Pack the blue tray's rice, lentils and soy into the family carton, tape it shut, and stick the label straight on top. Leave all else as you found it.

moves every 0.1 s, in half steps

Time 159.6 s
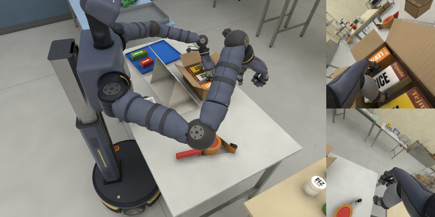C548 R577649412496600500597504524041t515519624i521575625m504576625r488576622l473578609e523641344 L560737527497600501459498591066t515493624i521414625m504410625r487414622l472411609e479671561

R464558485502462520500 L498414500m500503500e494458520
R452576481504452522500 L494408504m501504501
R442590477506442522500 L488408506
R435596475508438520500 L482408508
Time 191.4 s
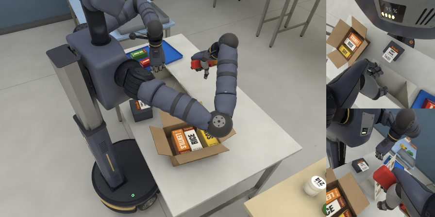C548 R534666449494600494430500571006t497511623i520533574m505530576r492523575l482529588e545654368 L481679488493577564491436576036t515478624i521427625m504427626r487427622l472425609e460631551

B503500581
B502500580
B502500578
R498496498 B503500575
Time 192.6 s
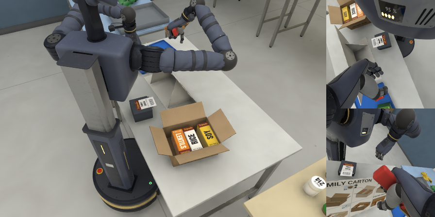C548 R509666514499600491401500516006t497511623i520533574m505530576r492523575l482529588e566654456 L443679515456577547448436556036t515478624i521427625m504427626r487427622l472425609e390630553

B502500543
B501500539
B501500534
L500498498 B501500529
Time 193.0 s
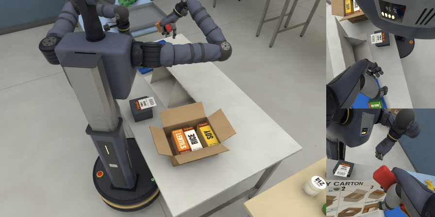C548 R500666525499600491400500505006t497511623i520533574m505530576r492523575l482529588e564654473 L435679517451577541441436549036t515478624i521427625m504427626r487427622l472425609e377631549

B501500525
B501500520
B500500515
R502498498 L502500498500502500500 B500500510
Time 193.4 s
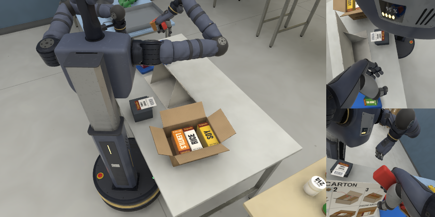C548 R495666529500600491400500498006t497511623i520533574m505530576r492523575l482529588e561654482 L430679518448577538438436546036t515478624i521427625m504427626r487427622l472425609e370630545

hold
R500496498 L500500498 B498500501
B491500500
B482500499
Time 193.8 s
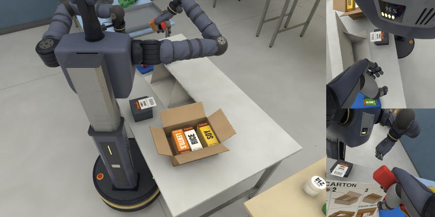C548 R494667529500600491400500497006t497511623i520533574m505530576r492523575l482529588e561654482 L430679517448577538438436546036t515478624i521427625m504427626r487427622l472425609e370631543

B474500498
B465500498
B457500499
B451500499
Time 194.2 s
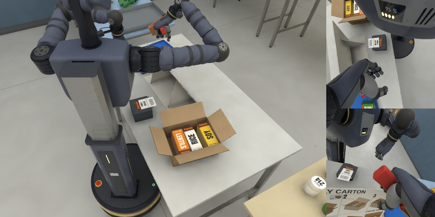C548 R493666514500600491400500497006t497511623i520533574m505530576r492523575l482529588e561654467 L429679502448577538438436546036t515478624i521427625m504427626r487427622l472425609e369631529

B445500499
B440500499
B436500500
B433500500
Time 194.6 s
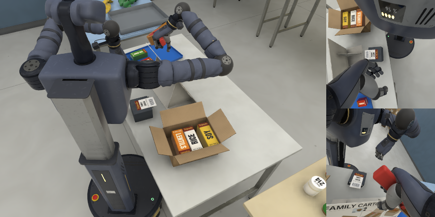C548 R493666488500600491400500497006t497511623i520533574m505530576r492523575l482529588e560654441 L428679476448577538438436546036t515478624i521427625m504427626r487427622l472425609e368631503

B431500500
B431500500
B431500500
B433500500
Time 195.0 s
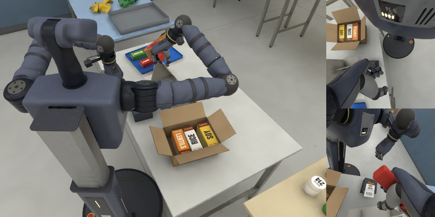C548 R492666457500600491400500497006t497511623i520533574m505530576r492523575l482529588e559654410 L427679445448577538438436546036t515478624i521427625m504427626r487427622l472425609e367631472

B437500500
B441500500
B446500500
B452500501
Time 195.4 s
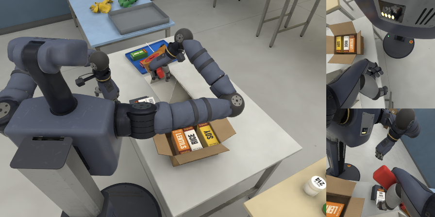C548 R491666431500600491400500497006t497511623i520533574m505530576r492523575l482529588e558654384 L426679419448577538438436545036t515478624i521427625m504427626r487427622l472425609e366631446

B459500501
B467500500
B475500500
B484500500
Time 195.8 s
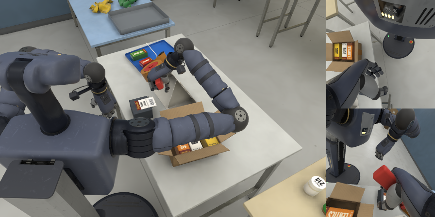C548 R490666415500600492400500497006t497511623i520533574m505530576r492523575l482529588e557654369 L426679403448577538438436545036t515478624i521427625m504427626r487427622l472425609e366631431

B493500500
B498500496
B499500487
B498500474
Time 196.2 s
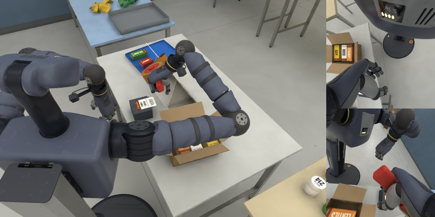C548 R491666413500600491400500499006t497511623i520533574m505530576r492523575l482529588e558654365 L427679402449577539439436547036t515478624i521427625m504427626r487427622l472425609e367631430

R502496494 B496500462
L504498494 B494500451
R502496494 B494500442
B493500435
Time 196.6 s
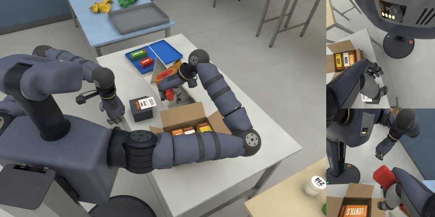C548 R503666399499600491401500513006t497511623i520533574m505530576r492523575l482529588e561654342 L437679398455577546446436555036t515478624i521427625m504427626r487427622l472425609e382631434

B492501430
B492501426
R500496496 B492501424
B491501424
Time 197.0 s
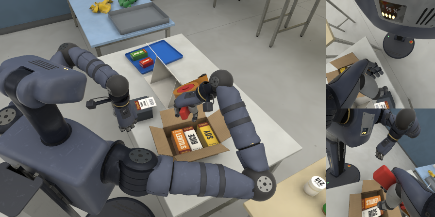C548 R516666376497600492406500535006t497511623i520533574m505530576r492523575l482529588e560653307 L452679389466577555460436565036t515478624i521427625m504427626r487427622l472425609e406631437

B491501425
B492501429
B493501435
B494500443
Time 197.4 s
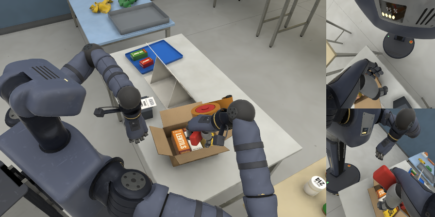C548 R524666350495600493416500554006t497511623i520533574m505530576r492523575l482529588e552653274 L464679378479577561475436572036t515478624i521427625m504427626r487427622l472425609e430631434

R498496504 B494500452
B495500462
B497500472
B499500484
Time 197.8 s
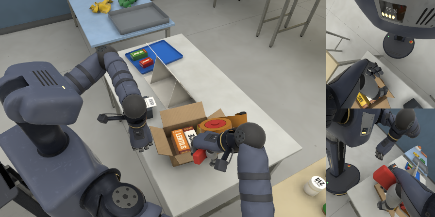C548 R525666336494600494423500564006t497511623i520533574m505530576r492523575l482529588e544654257 L469679370487577563484436575036t515478624i521427625m504427626r487427622l472425609e442631430

R498498504 L498500504
hold
R498496504
hold
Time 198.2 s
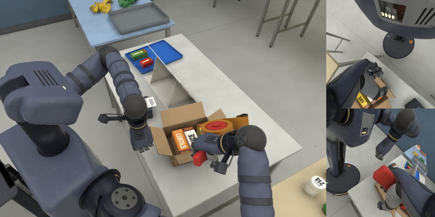C548 R525666336494600493424500565006t497511623i520533574m505530576r492523575l482529588e544654256 L470679370487577563485436575036t515478624i521427625m504427626r487427622l472425609e443631430

hold
hold
hold
hold
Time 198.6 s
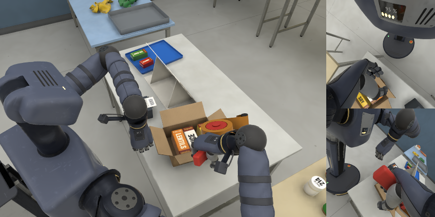C548 R525666336494600493424500565006t497511623i520533574m505530576r492523575l482529588e544654256 L470679370487577563485436575036t515478624i521427625m504427626r487427622l472425609e443631430

R498488512504510498500 L502506508494494494500t500507500i500494500m500494500r500494500l500495500
R499478526504520500500 L506514516488486488500t500515500i500485500m500485500r500487500l500486500
R501466546506532502500 L513524530482476480500t500522500i500478500m500482500r500480500l501483499
R505460562508542504500 L517534544475468472500t500525499i499479500m500478500r500478500l500482495
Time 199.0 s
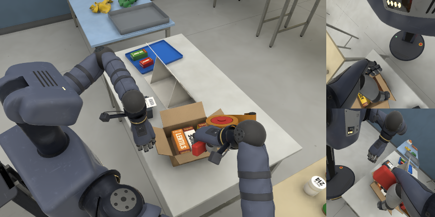C548 R526661343491600496437497578006t497511623i520533574m505530576r492523575l482529588e545654259 L472684374488584553467447578072t515496625i521408626m504411626r487410622l473408608e437635436

R511456572512550506500 L519544556469460465500t500518499m500482499r500484499l500489495
R520456576516554508500 L521552564465454459500m500488499r500490499l499491496
R528458573522554512500 L521556568463450455500i500496499r500495500l500497499
R534464573526552513500 L521556570461446453500l500499500
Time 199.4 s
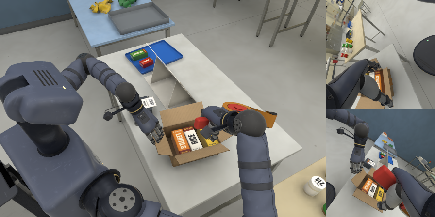C548 R531653360483598513473483595006t497511623i520533574m505530576r492523575l482529588e548653265 L478696387503597526429484569096t515510624i521398625m504396625r487396622l472398604e411651449

R541470571528550515500 L521554570461446453500l500499500
R547476569530550517500 L521552572463446455500
R553482565530548519500e498508498 L519548568465446457500
R555488563532546519500e498510502 L517544560465448459500
